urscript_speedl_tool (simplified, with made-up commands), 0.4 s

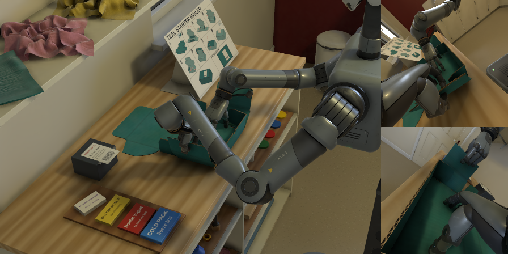R 37 1233 1605, -5 100 -1, -62 -4 -78, 96, tips 17 -15 121, 29 105 124, 6 107 124, -18 107 121. L -59 1143 1405, -1 100 -5, -42 -5 -91, 0, tips 17 -34 107, 24 -51 105, 6 -45 64, -14 -44 58. Base. Camera 1248, -3 60 80, 100 5 0

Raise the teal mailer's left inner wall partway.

right: speedl(in_tool([0.000, 0.000, 0.000, 0.00, 0.00, 0.00]), a=5)
right: rq_move(19)
right: set_thumb([0.000, 0.002, 0.000])
right: set_index([0.000, 0.000, 0.000])
right: set_middle([0.000, 0.000, 0.000])
right: set_ring([0.000, 0.000, 0.000])
left: speedl(in_tool([0.002, -0.082, -0.041, -0.71, -0.01, -0.02]), a=5)
left: rq_move(255)
left: set_thumb([0.000, 0.000, 0.000])
left: set_index([0.000, 0.003, -0.003])
left: set_middle([0.000, 0.000, 0.000])
left: set_ring([0.000, 0.000, 0.000])
set_base([0.000, 0.000, -0.002])
